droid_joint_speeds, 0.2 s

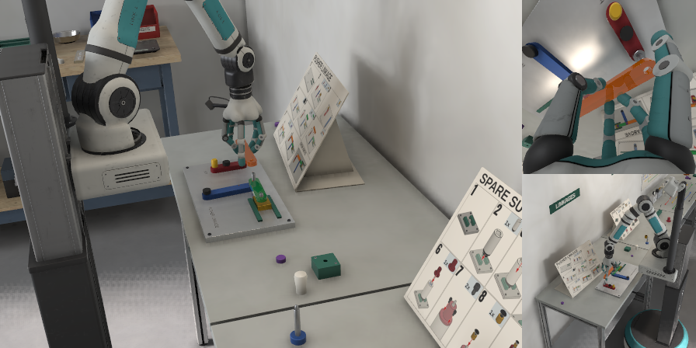R joints -31 21 128 0 31 34, 409 214 103, 0 0 -100, 100 -5 0, 27, tips 0 -21 146, 90 -29 145, 13 17 146, -12 17 146, -89 -29 145. Torso joints 749. Base. Camera 48 -1421 803, 21 88 -42, 96 -27 -7

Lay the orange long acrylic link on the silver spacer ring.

[-0.01, 0.02, -0.03, 0.04, 0.04, -0.07, 0.92, 0.000, 0.000, 0.000, 0.000, 0.000, 0.000, 0.000, 0.000, 0.000, -0.005, -0.005, 0.000, 0.000, 0.000, 0.000, 0.000, 0.000, 0.000, 0.00]
